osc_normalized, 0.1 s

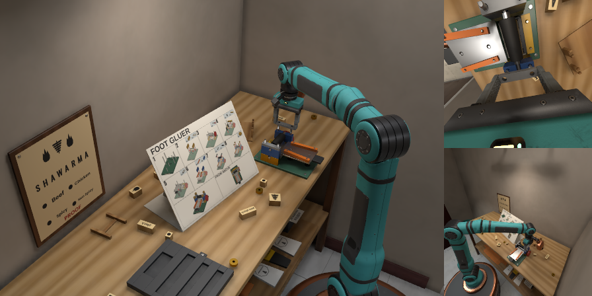R 519 -387 128, 0 0 -100, 100 0 0, 76. Base. Camera -43 1081 1110, 41 -70 -58, -86 -51 2

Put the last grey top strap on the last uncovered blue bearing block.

[-0.005, -0.001, -0.018, 0.000, 0.000, 0.000, -0.16, 0.000, 0.000, 0.000]
